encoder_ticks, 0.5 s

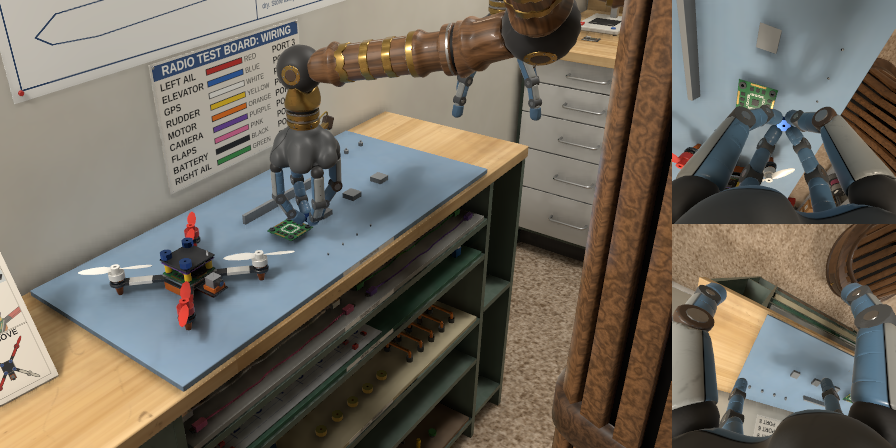R joints 70 46 -89 105 47 -101 -60, 602 -354 1061, 0 0 -100, 0 100 0, 195, tips 0 -110 179, 109 0 179, 0 109 179, -109 0 179. L joints -68 53 106 92 -51 -78 46, 605 124 938, 0 0 -100, -19 -98 0, 14, tips 0 16 179, 17 0 178, 0 -18 179, -17 0 179. Torso joints 630. Base. Camera -449 736 1598, 73 -47 -49, -55 -83 -3
2850,2568,1033,3242,2579,900,1363,195,0,-110,179,109,0,179,0,109,179,-109,0,179,1278,2652,3254,3095,1463,1155,2566,14,0,16,179,17,0,178,0,-18,179,-17,0,179,630,0,0,2048

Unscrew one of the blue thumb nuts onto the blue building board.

2849,2568,1033,3241,2579,900,1363,195,0,-110,179,109,0,179,0,109,179,-109,0,179,1237,2588,3184,3009,1510,1149,2324,0,0,7,175,6,1,172,-1,-5,172,-5,1,172,630,0,0,2048
